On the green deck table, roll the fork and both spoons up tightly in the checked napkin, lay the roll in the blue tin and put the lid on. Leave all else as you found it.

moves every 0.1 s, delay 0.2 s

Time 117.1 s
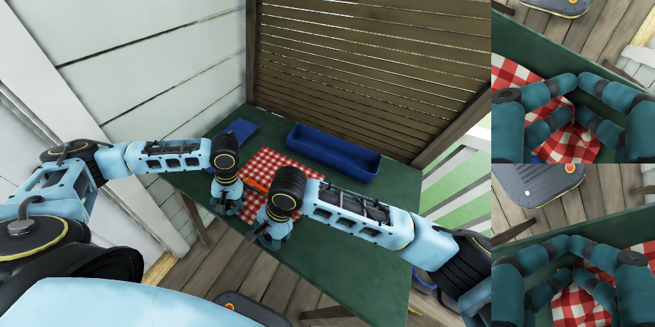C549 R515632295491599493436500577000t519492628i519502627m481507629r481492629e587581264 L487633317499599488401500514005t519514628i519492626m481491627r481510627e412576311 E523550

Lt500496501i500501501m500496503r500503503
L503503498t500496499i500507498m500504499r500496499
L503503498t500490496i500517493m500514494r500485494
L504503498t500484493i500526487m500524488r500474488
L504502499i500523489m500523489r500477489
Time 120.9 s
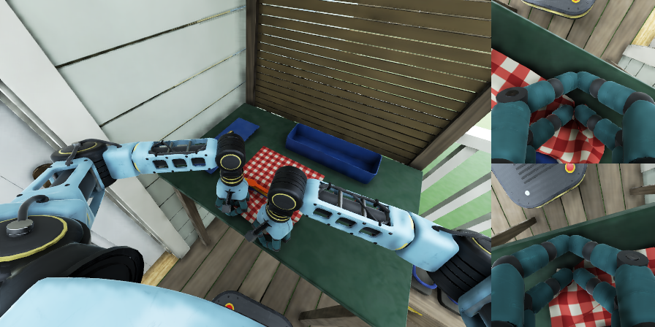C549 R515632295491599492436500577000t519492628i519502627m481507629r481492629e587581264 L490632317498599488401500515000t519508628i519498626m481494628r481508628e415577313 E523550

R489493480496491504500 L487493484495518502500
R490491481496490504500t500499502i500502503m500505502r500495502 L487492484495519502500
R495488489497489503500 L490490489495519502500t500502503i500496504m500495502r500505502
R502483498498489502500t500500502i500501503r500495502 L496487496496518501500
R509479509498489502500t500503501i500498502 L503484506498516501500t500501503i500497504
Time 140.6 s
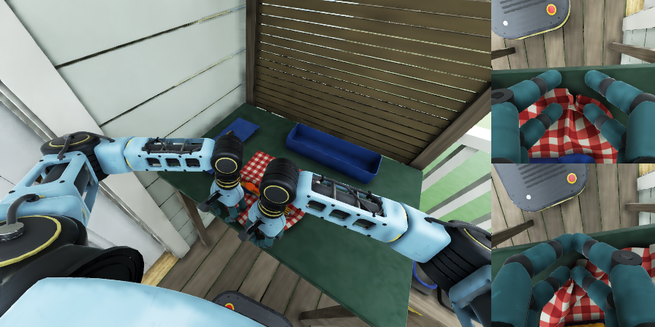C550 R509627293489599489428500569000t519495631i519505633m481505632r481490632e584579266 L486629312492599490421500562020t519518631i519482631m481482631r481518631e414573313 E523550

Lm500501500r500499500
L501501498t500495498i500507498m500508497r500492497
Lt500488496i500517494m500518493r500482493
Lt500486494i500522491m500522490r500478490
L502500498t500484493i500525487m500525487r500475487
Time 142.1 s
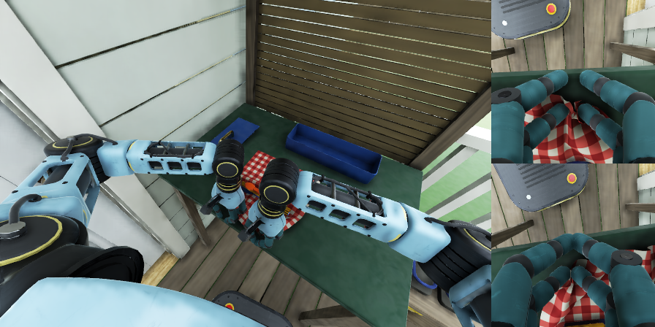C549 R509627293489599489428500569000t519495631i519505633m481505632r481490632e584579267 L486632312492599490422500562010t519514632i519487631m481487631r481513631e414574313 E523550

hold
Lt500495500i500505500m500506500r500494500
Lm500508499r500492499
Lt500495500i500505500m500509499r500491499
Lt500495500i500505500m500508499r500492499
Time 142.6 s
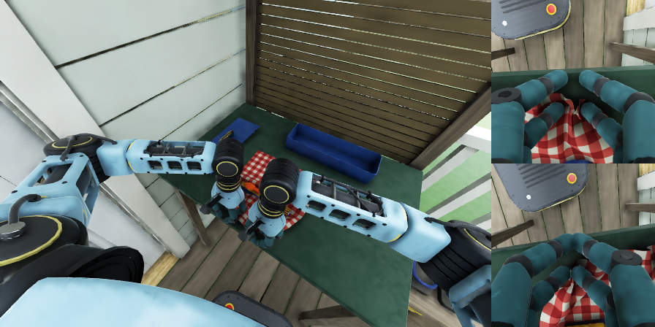C550 R509627293489599489428500569000t519495631i519505633m481505632r481490632e584579266 L486631312492599490422500562007t519512631i519488631m481485632r481514633e414574313 E523550

Lt500495500i500505500m500507499r500493499
Lt500495500i500505500m500506499r500494499
Lt500494500i500506500m500507499r500493499
Lt500494499i500507499m500508499
Lt500495498i500507497m500508497r500492497
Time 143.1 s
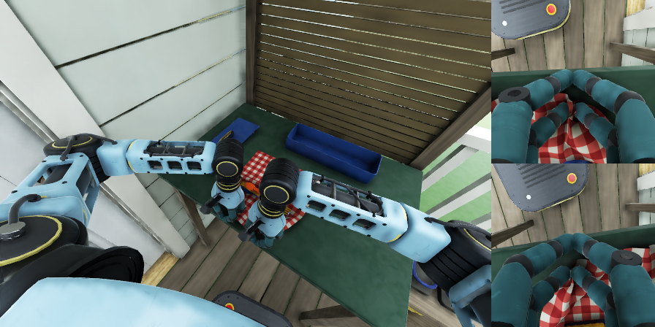C550 R509627293489599489428500569000t519495631i519505633m481505632r481490632e584579266 L486631312492599490422500562000t519506632i519493632m481492632r481507632e414574313 E523550

Lt500488494i500518491m500519491r500481491
Lt500481489i500529482m500529482r500470482
Lt500477485i500535476m500536475r500464475
Lt500477486
hold
Lr500464475
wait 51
R502497500500498500500 L501498499
R504495502499496501500 L501495499499499500500
R506490505498492502500 L502489501498498501500
R509485509497489502500 L503484503497497502500
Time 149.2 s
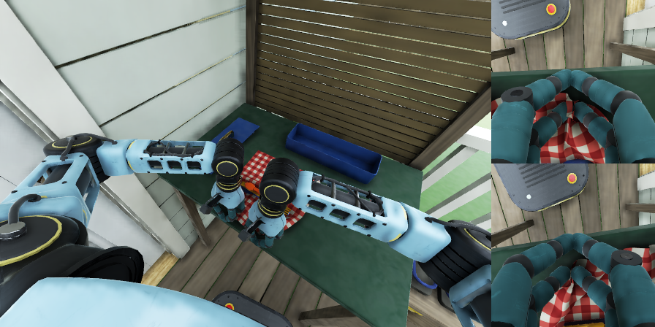C550 R509627293489599489427500569000t519495631i519505633m481505632r481490632e584579267 L486631312492599490422500562000t519503631i519494633m481492633r481507633e414574313 E523550

R511481511497489503500 L506479506496496503500
R512480513497490502500 L509477509495496504500e516492511
R513479515497493502500 L512475513495496504500
R513479516498496502500 L513476516496497503500
R513481517498498502500 L515478519497498503500
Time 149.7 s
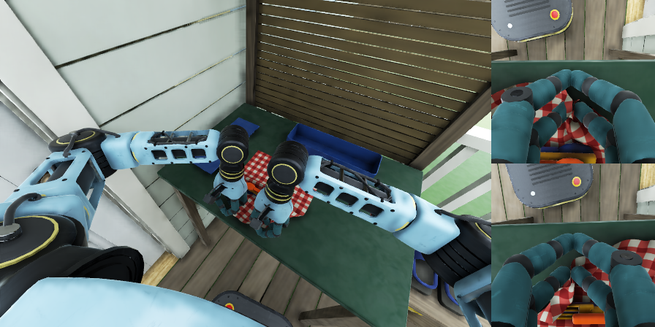C550 R513620298488598483419500559000t519495631i519505633m481505632r481490632e585576267 L488624314490598485419501558000t519503631i519494633m481492633r481507633e417572315 E523550

R512484516 L515481520498499502500
R510488513 L513486517
R508491509 L510490513499500501500e513493507
R504494505500500500500 L506494507e508493505
R502497502 L503497504
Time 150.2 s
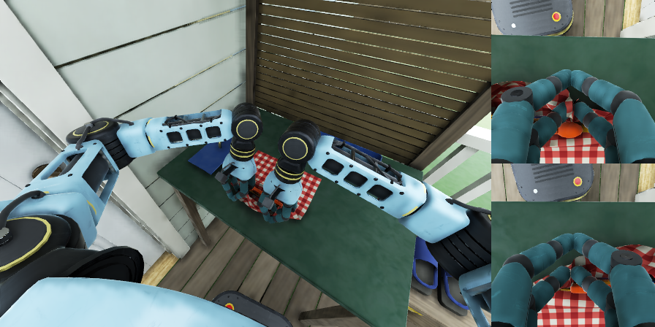C550 R517614304486597480417500556000t519495631i519505633m481505632r481490632e585572268 L493617322487597480417500556000t519503631i519494633m481492633r481507633e425570319 E523550

hold
hold
hold
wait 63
R503498503499500501500 L503499501499500500500
R507498508498500502500 L505499505498500501500e509494504
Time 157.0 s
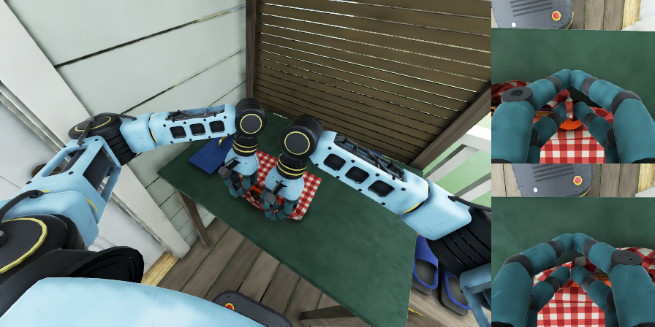C550 R518613305486597480418500557000t519495631i519505633m481505632r481490632e585571269 L494615324486597480418500557000t519503631i519494633m481492633r481507633e427568321 E523550

R513498516496500503500 L510499512496500503500e518491507
R518500524494500504500 L513500518494500504500e525491508
R521505529492500506500 L516504521493500505500e531493508
R522511531490500507500 L516509523492500506500e535494507
R520519528490500507500 L515515520491500507500e538497505
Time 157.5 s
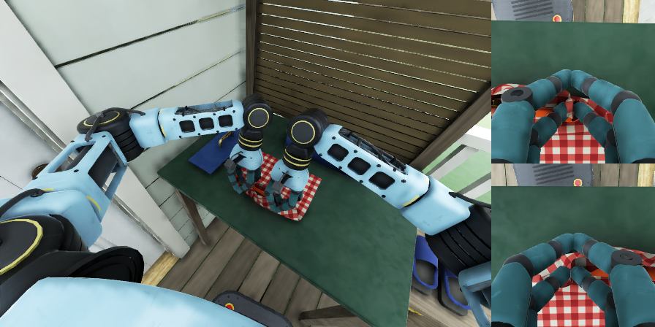C550 R522613311483595475417500556000t519495631i519505633m481505632r481490632e584571269 L497616328483595475418501557000t519503631i519494633m481492633r481507633e431566322 E523550

R517525523490500507500 L513519517491500507500e539501503
R512528515491500506500 L510520513491500507500e537502501
R508528508493500505500 L508519510492500506500e534500500
R504522503495500504500r500536477 L505514507494500504500
R501515500t500522487m500467477r500535478 L504509505t500479487i500534477m500535476
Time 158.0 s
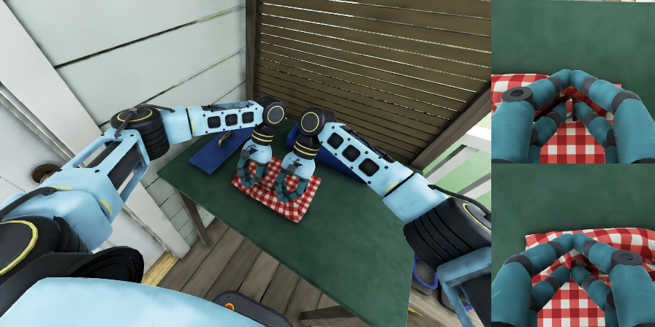C550 R528621320474589462417500556000t519495631i519505633m481505632r481490632e577571272 L502622335474589462417500557000t519503631i519494633m481492633r481507633e445565324 E523550

R500509498t500514492i500476484m500477485r500526485 L502504502499500501500t500487492i500524485m500526484r500474484
Rt500498497i500497494m500497495r500507494 L501502501t500503498i500504495m500505494r500495494
Rt500487500i500513498m500513499r500493499 Lt500515500i500489499m500490498r500510498
Rt500486500i500514499m500515499r500490499 Lt500515500i500486499m500488498r500513498
Ri500513501m500517500r500487500 Lm500486500r500515500
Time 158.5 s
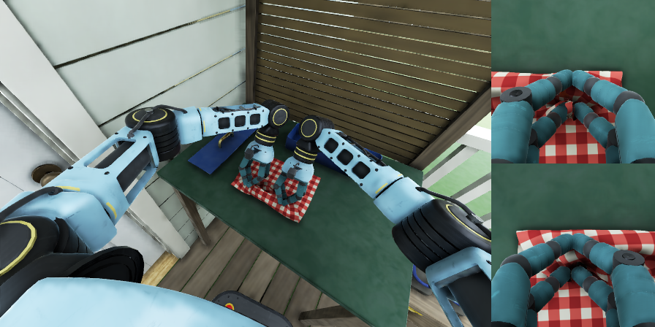C550 R529626321471586459417500556000t519493630i519505631m481506631r481490631e574573273 L503625337472586458417500556000t519506631i519494631m481492632r481507632e452565324 E523550

Rm500508500r500493500 Lm500493500r500508500
Rm500502500 Li500497500r500503500
hold
Rr500501500 Lr500499500
hold
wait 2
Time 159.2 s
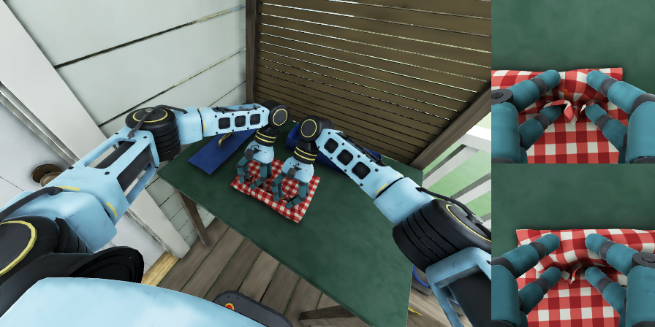C550 R529626321471587459417500556023t519480631i519519631m481520631r481480631e574574272 L503625337472587459417500556023t519520631i519481631m481480631r481520631e452565324 E523550

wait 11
R501497500 L501496500
R503494501 L501493502
R505489504501500500500 L503489505
R508485507502499499500 L504485509501501498500
R513485511506497499500 L507485515504503495500
R517487516510495498500t500494500i500507500m500506500r500494500 L510487521506505492500t500506500i500493500m500494500r500507500
R520490520514492496500t500489500i500512500m500511500r500489500 L513491526509508489500t500511500i500489500m500490500r500511500
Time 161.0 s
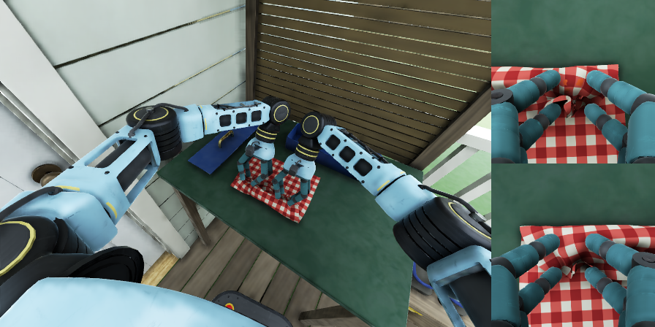C550 R530624322472587459417499556023t519480631i519519631m481520631r481481631e574572273 L504623339472587459418500557023t519520631i519481631m481480631r481520631e453564324 E523550

R522493523516490495500 L514494530511509487500m500490500
R523496525518489494500 L515496532512511485500
R523498525518489494500m500503500r500497500 L515499532513511485500
R523500525519489493500i500501500 L516501532513512485500
R523503525519488492500e508492499 L516504532514512486500e502497501
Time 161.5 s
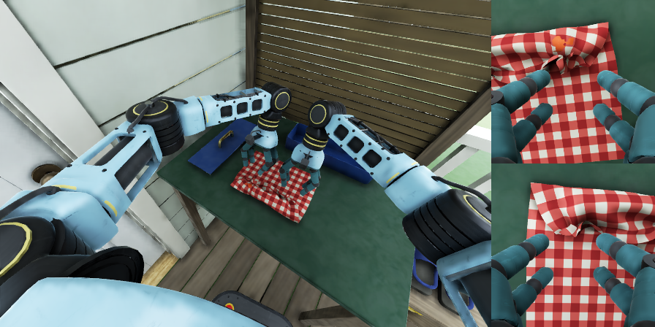C550 R538620331480594473412494547044t519470631i519530631m481529631r481471631e576568274 L509619350482594471424505565043t519530631i519471631m481471631r481529631e454561324 E523550

R523505525518488492500 L516506533515512486500
R524507526518488492500 L516508532515512487500
R523509525517489491500 L515510532515511487500
R522510524516489491500 L514511530515511488500
R518508519513491492500 L512509525513509491500
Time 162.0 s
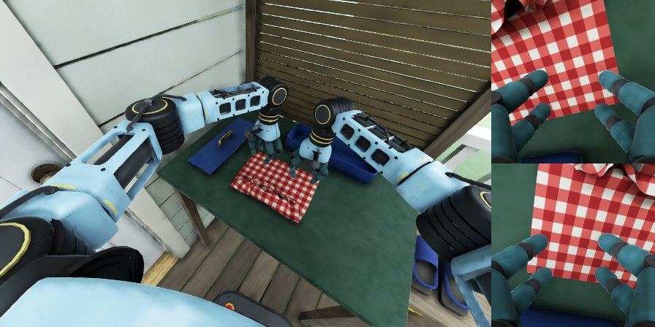C550 R548622342492600494405494530045t519469631i519531631m481530631r481470631e579565273 L516621363498599490437506577045t519531631i519470631m481469631r481530631e455560324 E523550

R513506514510493494500 L509507518510507493500
R508504507 L506504510
hold
hold
L500500499
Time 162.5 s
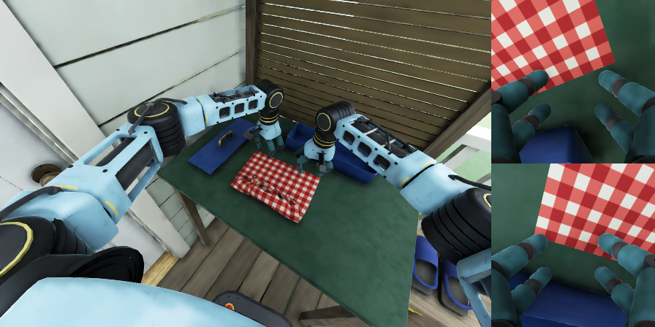C550 R554625350501599510402499518045t519469631i519531631m481530631r481470631e580565272 L521625373509599505447501585045t519531631i519470631m481469631r481530631e455562324 E523550

hold
hold
hold
hold
L499499498
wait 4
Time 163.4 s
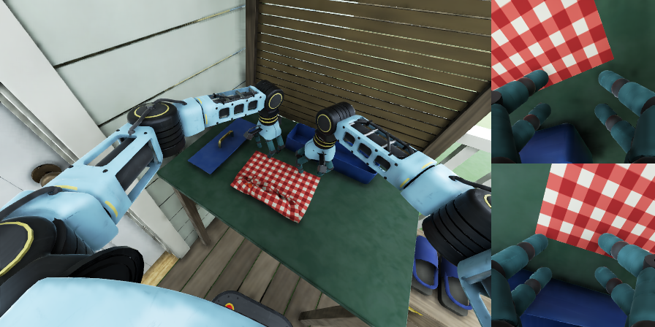C550 R555625351502599512402500518045t519469631i519531631m481530631r481470631e581565272 L521625374510599506447501585045t519531631i519470631m481469631r481530631e455562324 E523550

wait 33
R500504500 L498505497
R500509502 L496510496
R500513502 L495514496
R500514502 L496515497
R500514501501500500500 L497514498
R500512499 L499511498
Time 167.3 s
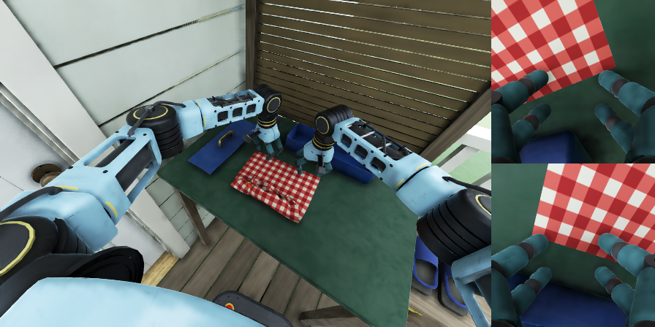C550 R555628351502599511402500518045t519469631i519531631m481530631r481470631e579566273 L520628373510599506447501585045t519531631i519470631m481469631r481530631e454564324 E523550

R500508498 L500507498
L500504498
hold
hold
hold
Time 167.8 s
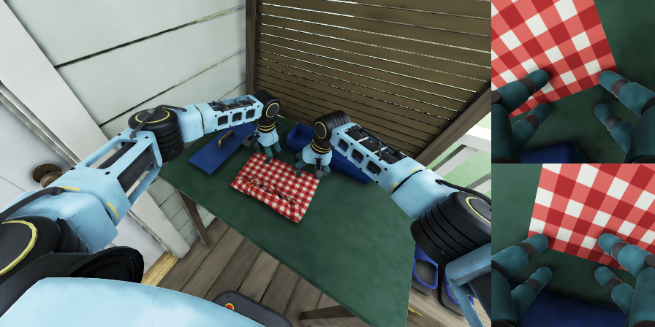C550 R555632352502599512402500518045t519470631i519531631m481530631r481470631e578568273 L520632373510599506447500585045t519531631i519470631m481469631r481530631e454565324 E523550

hold
Li500499500
R500502499t500502500i500496499m500497500r500503500 Lt500498500i500503500m500504500r500496500
R499502499t500510498i500485497m500485497r500515497 L500502498t500489498i500516496m500517496r500483496
R498503499t500518495i500473492m500474492r500526492 L501503497t500481495i500528491m500528491r500472491
R497502500t500523493i500468487m500468487r500532487 L501502496t500477493i500533487m500532487r500468487
R497501500t500519494i500474489m500475489r500525489 L502501496t500481494i500525489m500524489r500476489
R497499499t500510498i500488496m500488496r500511496 L502499496t500491498i500511497m500510497r500490497
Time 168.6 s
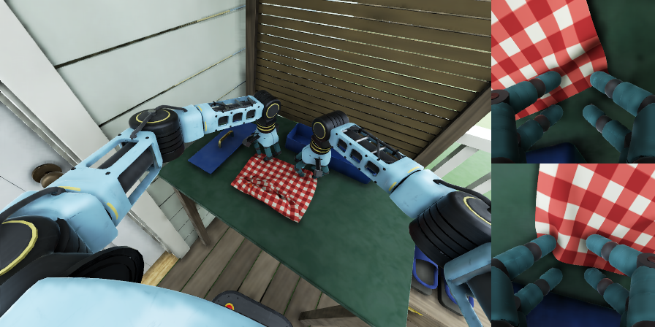C550 R554632352502599512402500518017t518481628i519514628m481514627r481486627e578568273 L520632373510599506447500585016t518519628i519487627m481487627r481513627e454566324 E523550

R497498498t500504500i500496500m500494499r500506499 L502498495t500497501i500502502m500506500r500494500
R497499499t500500502i500502503m500501503r500499503 L502499495t500502502i500495504m500499502r500501502
R497499499t500491505i500516507m500513506r500488506 L501499496t500506504i500488507m500492505r500508505
R497500499t500490505i500519507m500512505 L501500496t500508504i500484507m500488505r500512505
R497500499t500494503i500508504m500505503r500495503 L501500496t500505503i500492505m500494504r500506504
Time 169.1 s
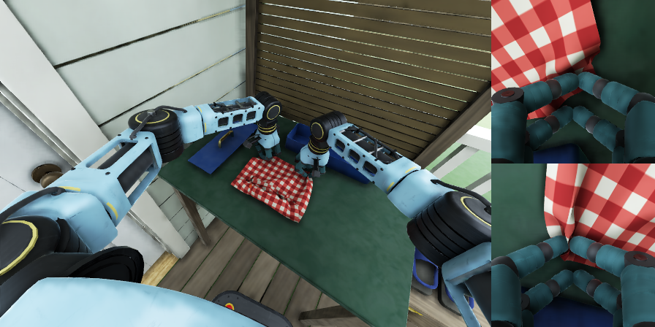C550 R553632352502599512402500518000t518489628i519505626m481507626r481493626e577568273 L520632371510599506447500585000t518511627i519496625m481493626r481507626e453566323 E523550

R498502500t500497502i500503502m500502502r500497502 L501501497t500500501i500503500m500503500r500497500
R497503500m500500501 L502502497t500494498i500513495m500514495r500486495
R497503500 L502502497t500486494i500523489m500524488r500476488
R497503500 L502502497t500484493i500523487m500524487r500476487
L501500498t500504503i500490504m500492503r500508503
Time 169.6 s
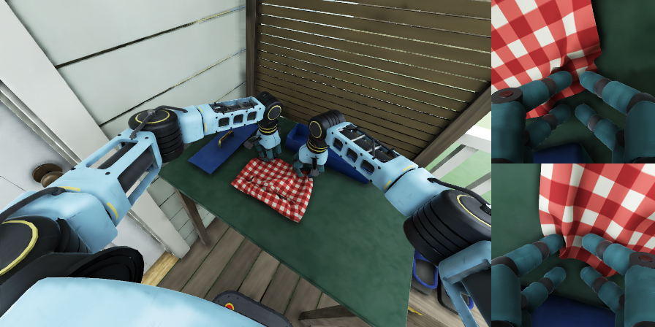C549 R552632353502599512402500518017t519483631i519516631m481516631r481484631e576568274 L521632371510599506447500585001t518511629i519494628m481493628r481507628e454566324 E523550

R498502500 L500499498i500488505
L500499499
Lt500505502
Rt500502500 Lm500498501r500502501
R500500499500500500500 L500500499t500505502i500496502
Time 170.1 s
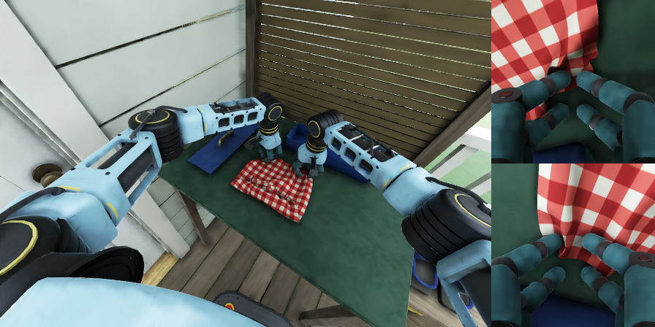C549 R552631353502599512402500518018t519482632i519516631m481516631r481484631e575568274 L521632370510599506447500585005t518511630i519489630m481488630r481512630e453566324 E523550

Rt500503500
Li500496501
Lt500504502i500496501
R500500499 Li500496501
hold
hold
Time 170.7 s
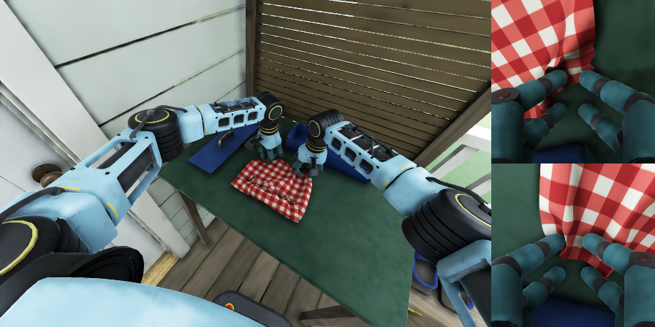C550 R552631353502599511402500518015t519485632i519516631m481516631r481484631e575568274 L522631370510599506447501585011t518513631i519486631m481486631r481514631e453566324 E523550

hold
Rt500501499i500499500m500499500r500501500 L499498500i500499500
R500501499t500502500i500498500r500502500 L499495500t501510501i500494500m500495500r500505500
R499501499t500508497i500489496m500489496r500511496 L500491499501500500500t501518500i500488500m500488500r500512500
R499501499t500514494i500479490m500480490r500521490 L501489498501499500500t500513499i500490500m500489500
Rt500517491i500474486m500474486r500526486 L503489497t500504499
R499499498t500496502i500504502m500505502r500495502 L504491496500498500500
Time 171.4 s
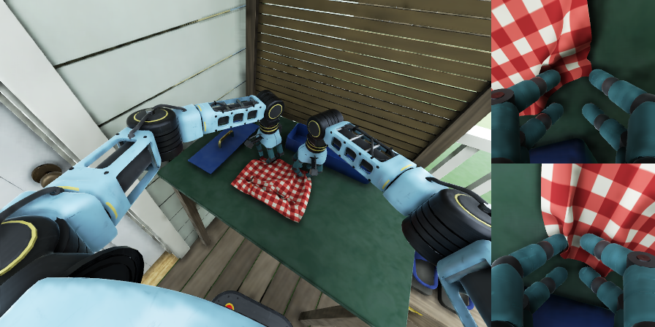C550 R551632353502599511402500518006t519490630i519511630m481511630r481489630e575568274 L522630370510599506447500585031t519526632i519478632m481480631r481520631e453565323 E523550

R499498498t500494503i500506503m500507504r500493504 L505492496500497500500
Ri500507504 L504494497
Ri500504502 L503496498
Rt500497501
hold
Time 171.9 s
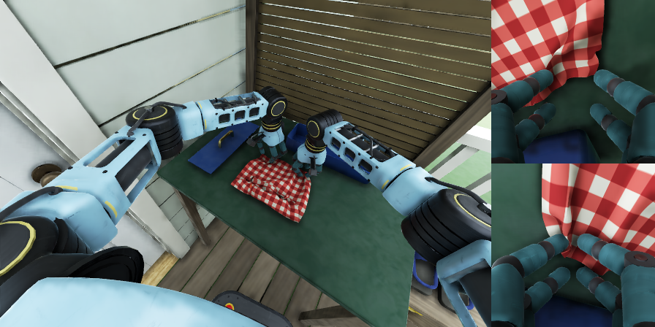C550 R551631353502599511402500518008t519488631i519512631m481511631r481489631e575568274 L523627369510599507445500583036t519526631i519474632m481475631r481526631e453564324 E523550

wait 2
R500499498 L501499498500496500500t500498500i500502500m500501500r500499500
Rt500499500i500499500 L502499498500492500500
L504499498500488500500
Rt500505500i500495500m500495500r500505500 L505499497500484500500
Ri500495500 L506499497500482500500
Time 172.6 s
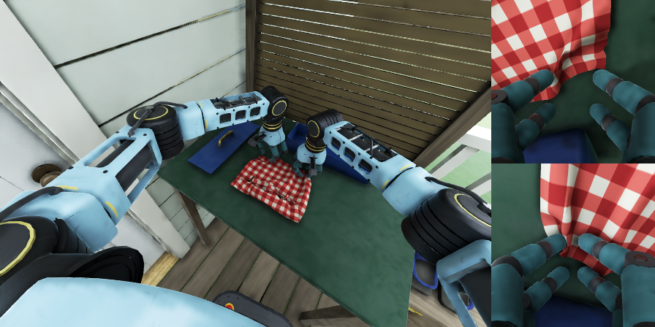C550 R551631352502599511402500518010t519486631i519513631m481512631r481488631e575568274 L523627369510599507443500582035t519526631i519474632m481475631r481525631e454564324 E523550

Rt500506500i500495500m500495500r500506500 L506500497501482500500
Rt500506500i500495500m500495500r500506500 L505503497501485500500
Rt500506500i500495500m500495500r500506500 L504507498500489500500
Rt500507500i500494500m500494500r500506500 L502511498
R500500499t500506499i500492499m500493499r500506499 L501512498500497500500
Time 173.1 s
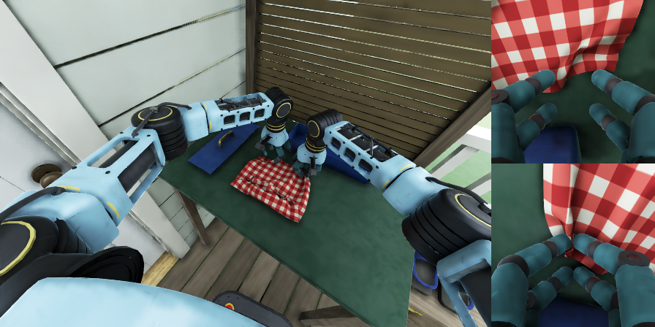C550 R551631352502599511402500518000t519492632i519508632m481508631r481493632e575568274 L526627368508599509425500566033t519524631i519476632m481475631r481525631e456564323 E523550

Rt500509496i500489495m500490495r500510495 L500511499
Rt500518491i500476487m500478488r500523487 L500509499
Rt500525485i500466478m500468479r500533478 L500506499
Rt500527484i500464476m500466477r500534476
Ri500464475
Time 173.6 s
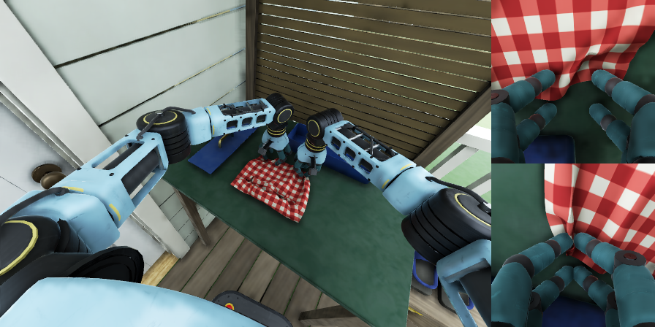C550 R551631353502599511402500518000t519492633i519508633m481506632r481495633e575568274 L526631368507599509422500562033t519524631i519476632m481475631r481525631e458566323 E523550

Li500499500
hold
Lt499500499
Lt499499500i500501500
Lt500493498i500510497m500510497r500490497
L498501500t500486496i500520493m500520493r500480493
Lt500480493i500529488m500529488r500471488
Lt500481492i500527487m500527487r500473487
Lt500489496i500514494m500514494r500486494
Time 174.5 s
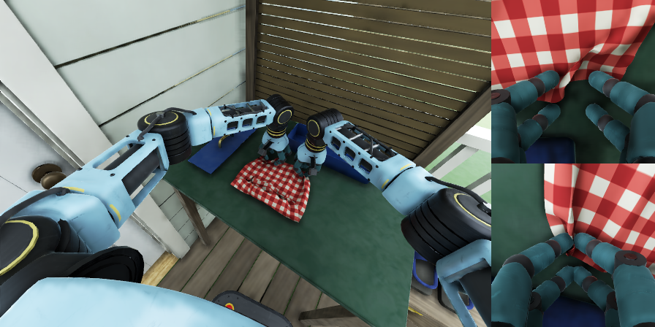C550 R551631353502599511402500518000t519493633i519508633m481505632r481496632e575568274 L526632368507599509422500562019t518519630i519483629m481483629r481518629e458566323 E523550

Lt500496500i500504500m500504500r500496500
L499499499t500502503i500495504m500495504r500505504
L499499500m500494504r500506504
Lt500500501i500499502m500499502r500501502
L499499500
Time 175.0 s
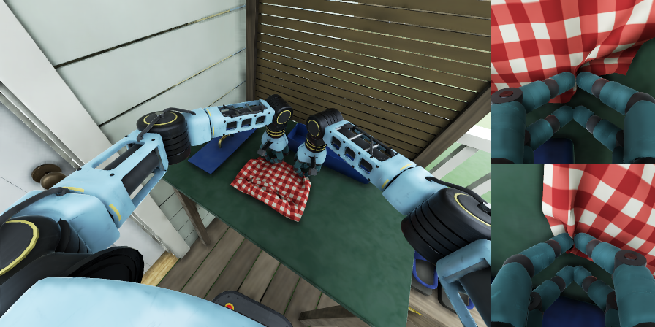C550 R551631353502599511402500518000t519493633i519508633m481505632r481496632e575568274 L526632368507599509422500562001t518511629i519493627m481493627r481508627e457566323 E523550

Li500500501m500501500r500499500
Lt500499500i500501500m500502500r500498500
L499499499t500497500i500504499m500504499r500496499
hold
L499499499
Li500502500m500501500r500499500
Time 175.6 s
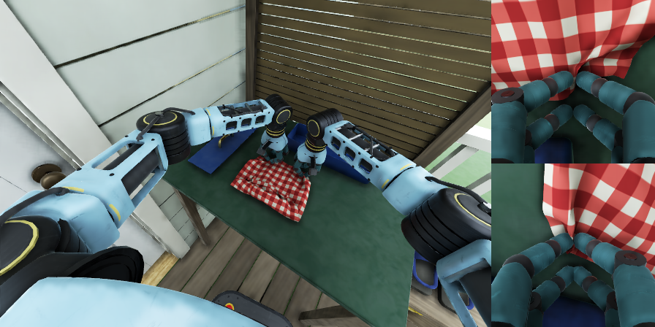C550 R551631353502599511402500518000t519493633i519508633m481505632r481496632e575568274 L526632369507599509422500562001t518510629i519493629m481493629r481508629e457566323 E523550

L499498499t500499500i500501500m500500501r500500501
L500497499
L500497499
hold
L500498499t500498500i500503499m500502499r500498499
Lt500495498i500508497m500507497r500493497
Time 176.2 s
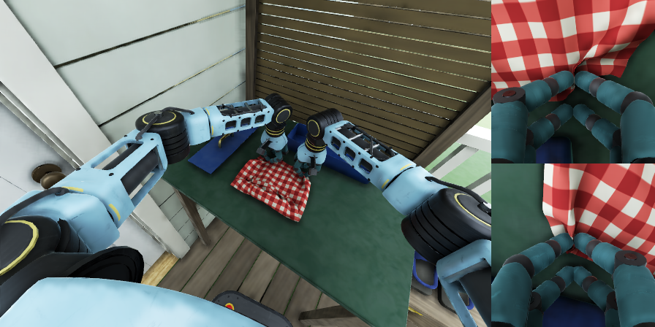C550 R551631353502599511402500518000t519493633i519508633m481505632r481496632e575568274 L525631369507599509422500562000t518509630i519493629m481493630r481508630e457566323 E523550

Lt500493497i500511495m500510495r500490495
Lt500492497i500512495m500510495r500490495
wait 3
Lm500510496r500490496
hold
hold
Lm500510495
Li500513494r500490495
R500500499
R500499498 L499497498
R500497498501501500500 L499493498
R500493497501502500500 L498488497500499500500t500491496
R500490497501505500500 L497485496
